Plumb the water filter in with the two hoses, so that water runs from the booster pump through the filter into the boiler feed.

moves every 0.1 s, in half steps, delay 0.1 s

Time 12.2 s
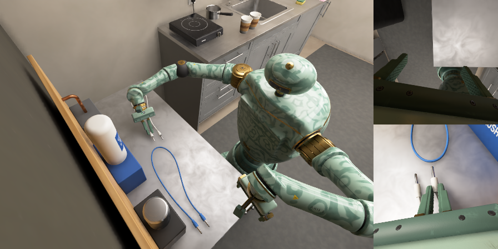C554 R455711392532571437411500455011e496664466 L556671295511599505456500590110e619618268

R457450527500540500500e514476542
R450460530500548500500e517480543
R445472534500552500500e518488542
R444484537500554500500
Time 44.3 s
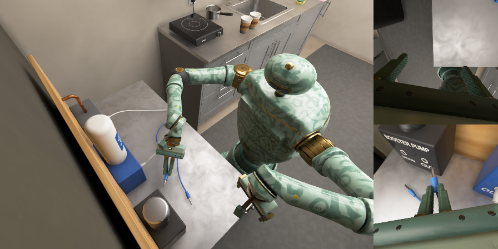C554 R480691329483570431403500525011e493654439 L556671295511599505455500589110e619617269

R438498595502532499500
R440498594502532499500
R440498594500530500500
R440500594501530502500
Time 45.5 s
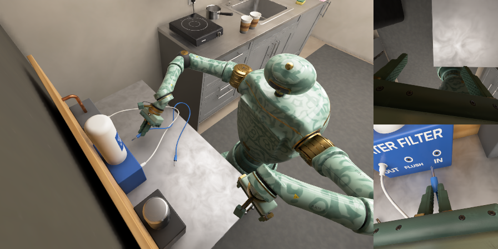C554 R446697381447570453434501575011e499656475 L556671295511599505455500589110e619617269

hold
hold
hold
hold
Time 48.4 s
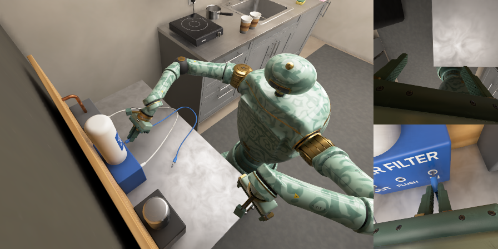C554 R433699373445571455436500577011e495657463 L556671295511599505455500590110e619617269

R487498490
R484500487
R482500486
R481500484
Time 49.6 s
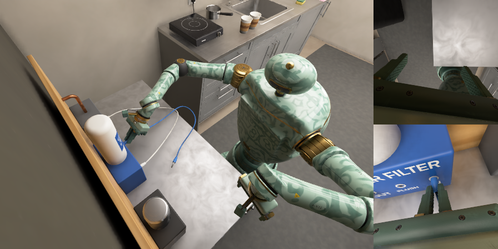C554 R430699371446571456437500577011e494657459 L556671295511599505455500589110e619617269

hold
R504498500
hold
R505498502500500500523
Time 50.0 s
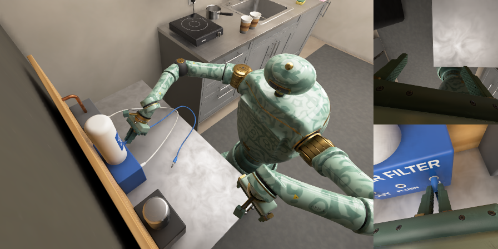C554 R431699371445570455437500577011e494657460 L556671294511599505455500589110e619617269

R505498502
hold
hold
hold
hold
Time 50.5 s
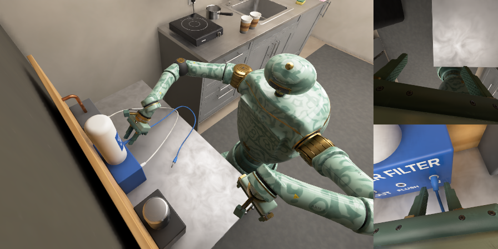C554 R431699371445570455437500577034e495657461 L556671295511599505455500590110e619617269

hold
R506488504
R509474507
R519466510500498500500
R530464512500496500500e507476523
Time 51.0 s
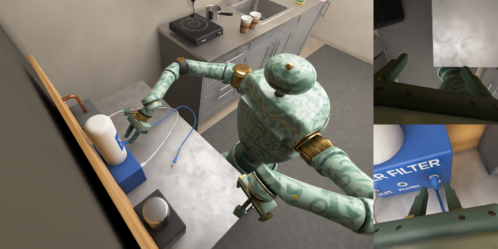C554 R432696372445570455437500577034e495656462 L556671295511599505455500590110e619617269

R549470509500492500500
R566478504499486498500
R580490497499480498500
R593500492502476499500
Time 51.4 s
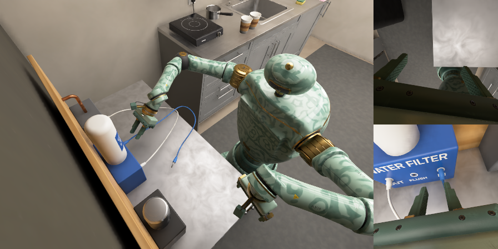C554 R442690374448570451432500573034e497652469 L556671295511599505455500589110e619617269

R600506487502474499500
R603510484500472500500
R604512486499472498500
R600514487501472497500e506502515
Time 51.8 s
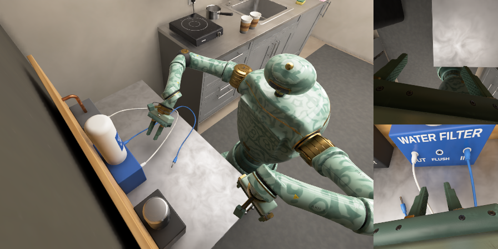C554 R463691372458570443419499559034e499653474 L556671295511599505455500589110e619617269

R589520487502474499500e503502507
R579528489500478500500e501508504
R565534490499482498500
R551538493499486498500
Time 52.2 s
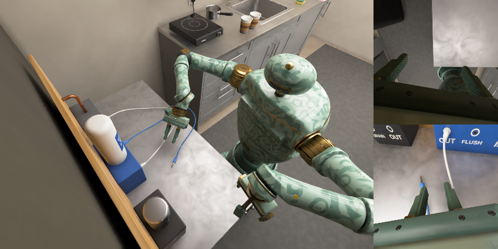C554 R483695369469570436410499543034e500654477 L556671295511599505455500589110e619617269

R539534496500490500500
R529526497500492500500
R516514498
hold
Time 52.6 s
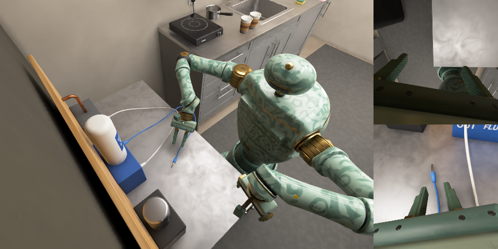C554 R492703368475571434406499535034e500658476 L556671295511599505455500590110e619617269

hold
hold
R498508488
R493520477500502500500
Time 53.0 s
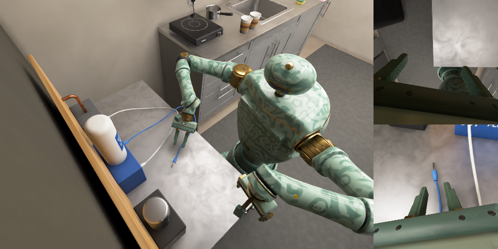C554 R493704367475571434406500535034e500659476 L556671295511599505455500590110e619617269

R490528469500504500500
R489530466500506500500
R490530468
R492530473500504500500
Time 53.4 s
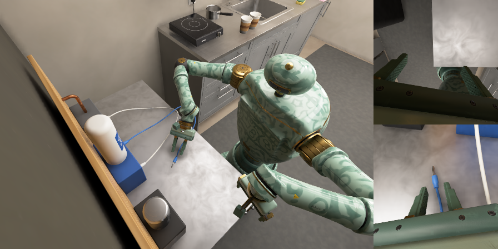C554 R490710360474571435407500537034e497662469 L556671295511599505455500590110e619617269

R495524482
R499520492
R501514497
R499508498
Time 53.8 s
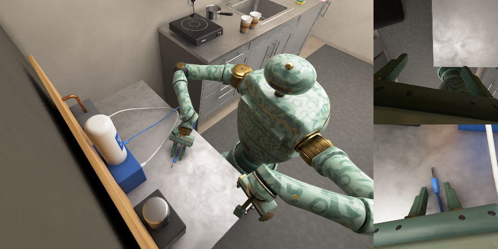C554 R489716357473571435408500539034e496666464 L556671295511599505455500590110e619617269

R498504501
hold
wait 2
R500502500500500500466
hold
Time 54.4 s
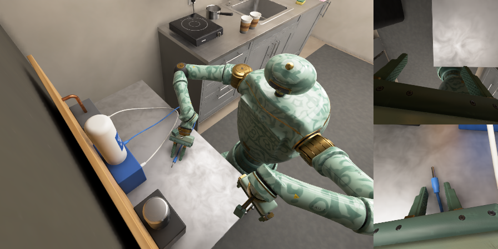C554 R489716357473570434408500539034e496667464 L556671295511599505455500589110e619617269

hold
R500502500
hold
hold
R500492500
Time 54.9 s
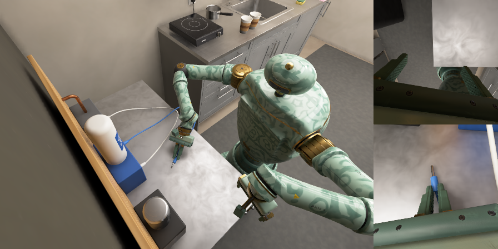C554 R489716357473570434408500539011e496667464 L556671295511599505455500589110e619617269

R501480497e497480497
R502464495500502500500
R505454492
R505444485500504500500
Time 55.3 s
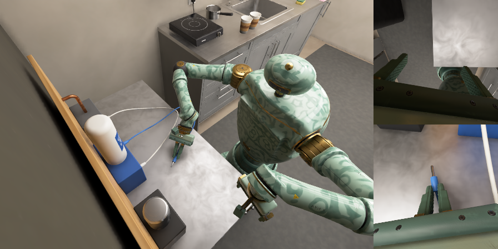C554 R489711356472571435408500539011e495664463 L556671295511599505455500589110e619617269

R507438478502508499500
R511436468500512500500
R512440459501514502500
R513452446501518502500
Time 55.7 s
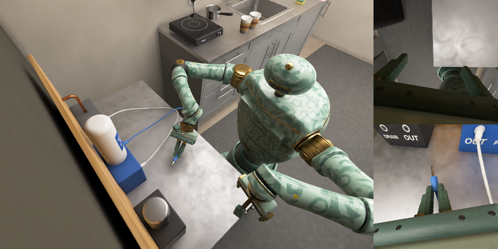C554 R491697350468571437411500546011e494657457 L556671295511599505455501590110e619617269

R518466435500522500500e498464406
R522482425500526500500e505470391
R524494422500528500500e514478385
R521506427498526501500e520486396
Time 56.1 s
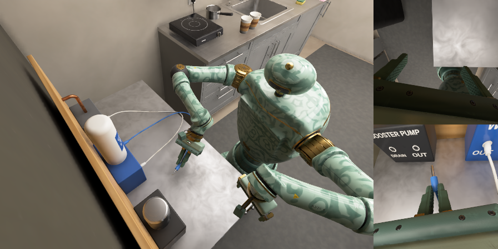C554 R495691335457571444421500561011e493649437 L556671295511599505455501590110e619616269

R520514434498522501500e526486406
R518522446500518500500e527484421
R513526456500514500500e527486436
R511526468500512500500e524490450
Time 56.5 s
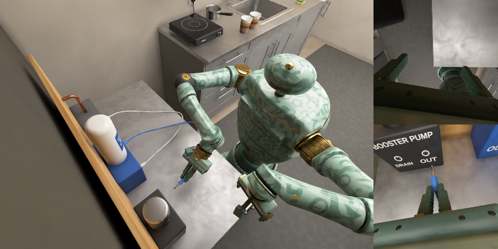C554 R499695321449571452431500573011e499646416 L556671295511599505455501590110e619617269

R508520477500508500500e522486462
R504512488500504500500
hold
hold
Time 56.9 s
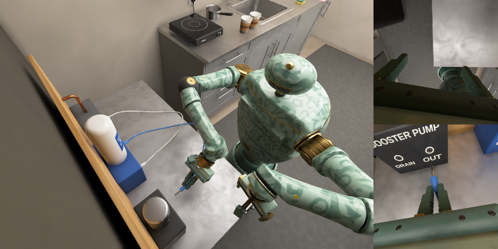C554 R500699316446571455435500576011e503643407 L556671295511599505455500590110e619616269

hold
R493498494
R484498487
R478498483
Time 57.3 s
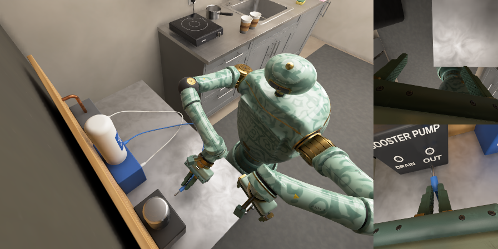C554 R499699315446571455435500576011e503644407 L556671295511599505455500589110e619616269

R478496481
R478496481498502501500
R481498484
R484498487
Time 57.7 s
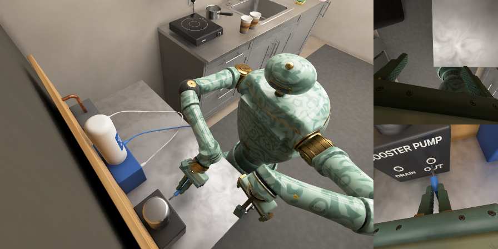C554 R494699311446571455436500577011e504646405 L556671295511599505455500590110e619616269

R487498490
R491498493
R494498496
hold
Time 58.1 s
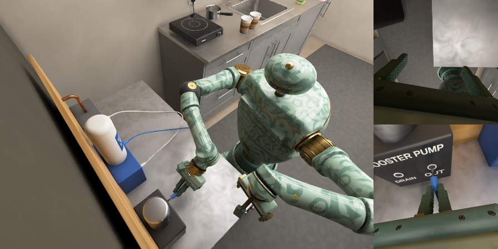C554 R491699309446571455436500577011e505647404 L556671295511599505455500590110e619616269

hold
R502498499
hold
hold
hold
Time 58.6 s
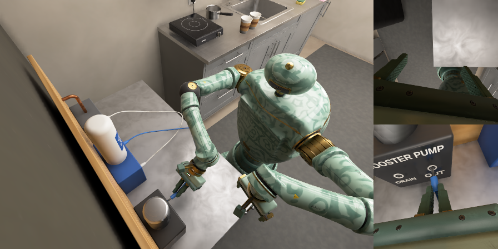C554 R491699309446571455436500577011e505647403 L556671295511599505455500590110e619616269

R500498500
R497498497
R493498494
R493498494
R493498494
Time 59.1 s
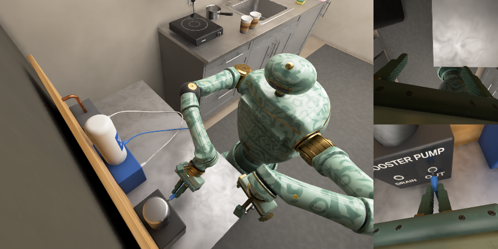C554 R490699308446571455436500577011e505647403 L556671295511599505455500590110e619616269

R490498491
R487498490
R487500490
R490500491
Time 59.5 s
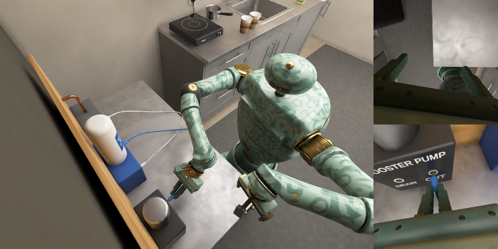C554 R488699307446572455436500577011e506648402 L556671295511599505455500590110e619616269

R487498488
R484498487
R479498485
R476498482
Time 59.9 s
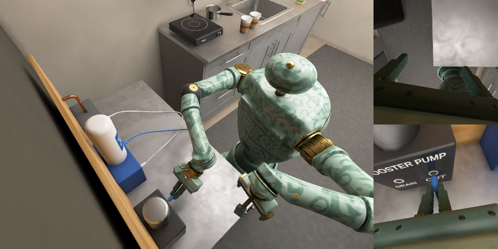C554 R488699307447573456436500577011e506648401 L556671295511599505455501590110e619616269

R475498480
R478498483
hold
hold
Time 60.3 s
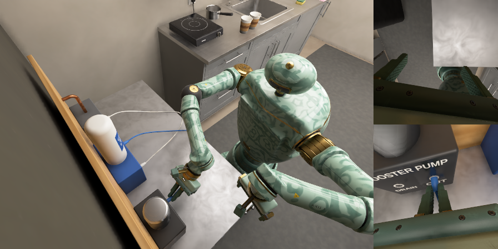C554 R486699305447572456436500577011e507649400 L556671295511599505455501590110e619616269

hold
R495498498
R503498503
R504498505
hold
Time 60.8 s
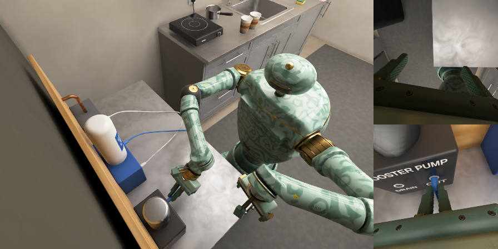C554 R486699305446571455436500577011e506649401 L556671294511599505455500589110e619616269

hold
hold
R501498502
hold
hold
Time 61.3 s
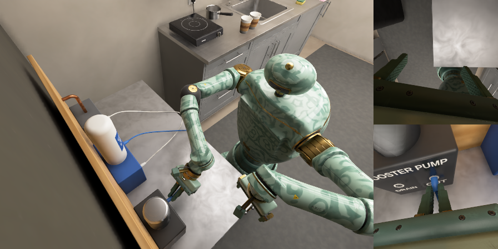C554 R486699305446571455436500577011e506649401 L556671294511599505455500589110e619616269

hold
R501498504500500500522
hold
hold
hold
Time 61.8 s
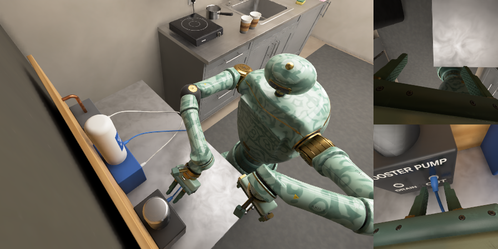C554 R486699305446571454436500577033e506649401 L556671295511599505455500590110e619616269

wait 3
R502498499
hold
hold
R506488504
R512476508
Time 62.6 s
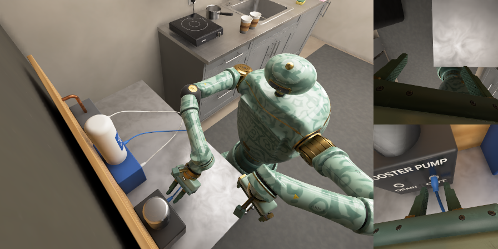C554 R486699305446571455436500577033e506649401 L556671295511599505455500590110e619616269

R518464512
R522454517
R526444522
R528436523
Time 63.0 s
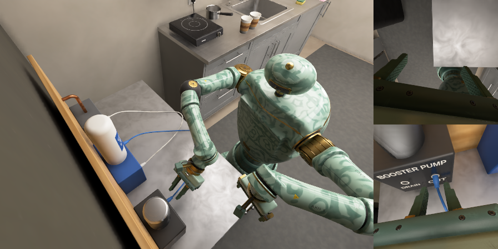C554 R490691308446571454436500577033e506643403 L556671295511599505455500590110e619616269

R529434525
R528434523
R525442520
R519454516
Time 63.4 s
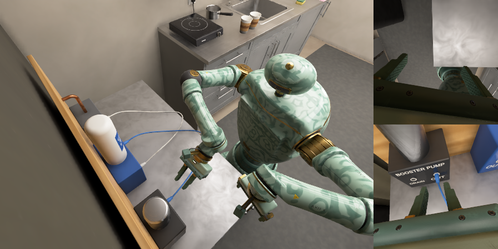C554 R496677313446571454436500577033e506634408 L556671295511599505455500589110e619616269

R510474509
hold
hold
hold
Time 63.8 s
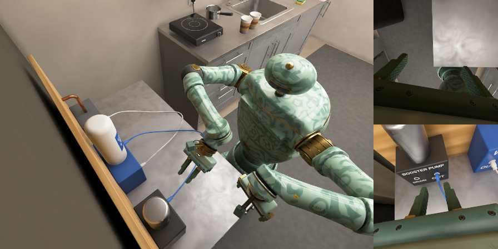C554 R498671315446571455436500577033e507629409 L556671295511599505455500589110e619616269

hold
hold
hold
hold
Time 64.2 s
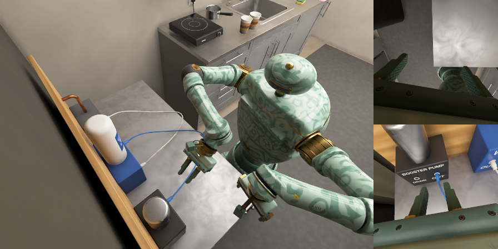C554 R498671315446571455436500577033e507629409 L556671295511599505455500590110e619616269

hold
hold
hold
